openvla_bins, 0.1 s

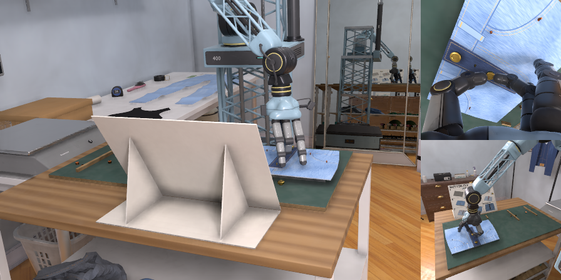R 226 38 1445, 8 98 20, 9 20 -98, 11, tips 0 -19 158, 30 97 176, 0 15 161, -30 95 176. Base. Camera 520, -7 -95 -29

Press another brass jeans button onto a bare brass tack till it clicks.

128 129 128 128 128 128 0 128 128 128 128 128 128 128 128 128 128 128 128 128 128 128
